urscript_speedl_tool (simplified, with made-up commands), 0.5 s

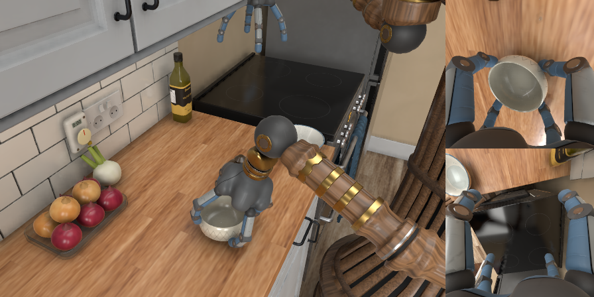R 100 394 1236, -2 100 -3, -10 3 99, 195, tips 0 -110 179, 109 0 179, 0 109 179, -109 0 179. L 8 640 635, -33 93 17, 91 26 32, 115, tips 0 64 179, 73 1 179, 0 -71 179, -62 1 179. Camera 1588, 0 57 82, 100 0 0

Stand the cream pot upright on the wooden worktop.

right: speedl(in_tool([0.000, 0.000, 0.000, 0.00, 0.00, 0.00]), a=5)
right: rq_move(0)
right: set_thumb([0.000, 0.000, 0.000])
right: set_index([0.000, 0.000, 0.000])
right: set_middle([0.000, 0.000, 0.000])
right: set_ring([0.000, 0.000, 0.000])
left: speedl(in_tool([0.000, -0.001, -0.001, 0.00, 0.00, 0.00]), a=5)
left: rq_move(85)
left: set_thumb([0.000, 0.022, 0.000])
left: set_index([0.025, 0.001, 0.000])
left: set_middle([0.000, -0.027, 0.000])
left: set_ring([-0.030, 0.000, 0.000])
